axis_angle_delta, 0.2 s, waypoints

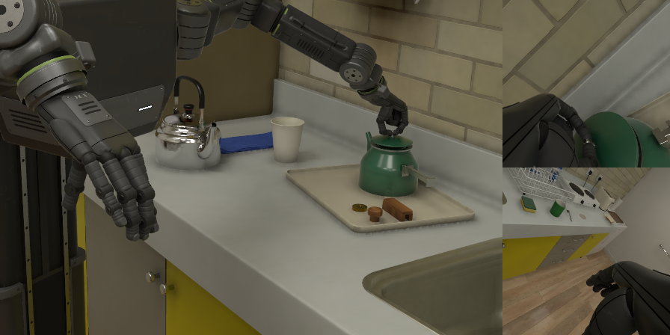R 446 -386 337, 0 0 -100, 100 0 0, 81, tips 13 -10 103, 18 89 104, 3 90 105, -11 90 102, -24 88 86. L 266 751 126, 3 4 -100, -41 -91 -5, 0, tips 15 -31 90, 17 -44 92, 6 -37 54, -9 -35 48, -18 -34 43. Base. Camera 946 -929 626, -50 80 -31, 84 54 4

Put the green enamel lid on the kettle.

right position: -0.1 -0.1 0.0; rotation: 0.49 -0.87 -0.06 0.1
left position: 0.0 0.0 -0.9; rotation: 0.14 0.98 0.13 0.5; gripper: 0.1; thumb: 0.1 -0.4 -0.2; index: 0.0 0.4 -0.2; middle: 0.0 0.0 0.0; ring: 0.0 0.0 0.0; little: 0.1 0.1 0.1
base: 0.0 0.0 0.0
